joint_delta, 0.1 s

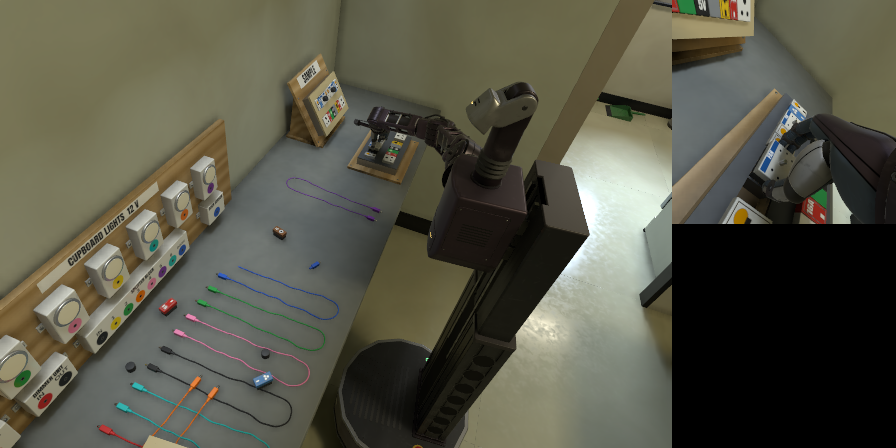R joints 22 70 -27 56 39 -69 84, 353 -678 69, -1 1 -100, -13 -99 0, 40, tips 13 13 105, 20 66 105, 5 66 105, -9 36 47, -18 35 43. Torso joints 743. Base. Camera 243 799 1026, 11 -71 -70, -96 -25 10

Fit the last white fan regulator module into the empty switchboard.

R498500500501501500501499t500499500i500501500m500501500r500500500l500499500 B500500500
